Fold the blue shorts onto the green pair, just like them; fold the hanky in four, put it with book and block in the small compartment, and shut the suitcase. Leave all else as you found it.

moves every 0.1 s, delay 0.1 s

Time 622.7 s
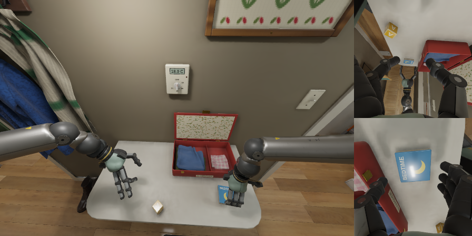C539 R566660311500600499484499401099t500441645i523557647m500557647r477557647e626549293 L453629319557582498503500600049t500534645i523397629m500468647r477398629e361546270

R500521498e500520500
R500519499e499519500
R501512499e500510500
hold
hold
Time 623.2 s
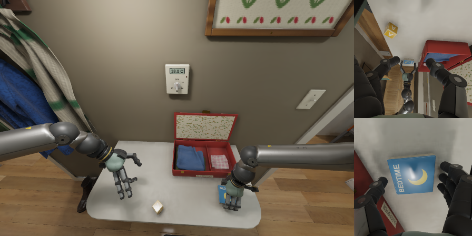C539 R566670310500600498484498401099t500441645i523557647m500557647r477557647e625557293 L453629319557582498503500600049t500534645i523397629m500468647r477398629e361546270

hold
R500501499t500501500
R500503499499500500500
R500504499
R500504500
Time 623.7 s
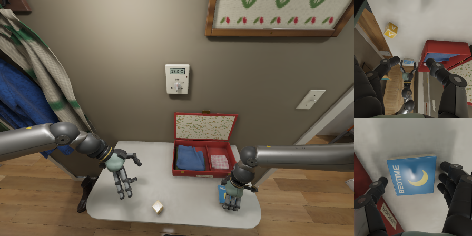C539 R566671310500600498484498401098t500441645i523557647m500557647r477557647e625558293 L453629319557582498503500600049t500534645i523397629m500468647r477398629e361546270

R500504499
R500503499
R501502499
R501502499
hold
